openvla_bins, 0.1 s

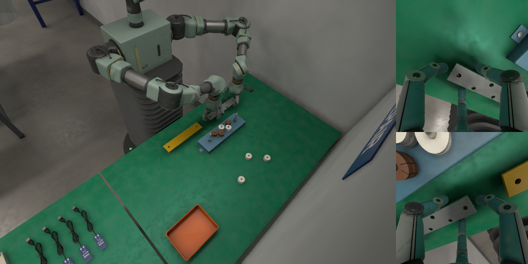R 75 -94 1251, -5 58 81, -96 -26 13, 60, tips 0 -38 147, 33 19 146, -33 19 146. L 211 -194 1330, -5 58 81, 22 80 -56, 61, tips 0 38 146, 33 -19 146, -33 -19 147. Base. Camera 1787, 4 -58 -81

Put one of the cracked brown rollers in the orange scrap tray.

129 124 119 128 129 130 109 128 128 128 128 128 128 128 128 128 129 120 118 128 128 128 110 128 128 128 128 128 128 128 128 128 128 128 128
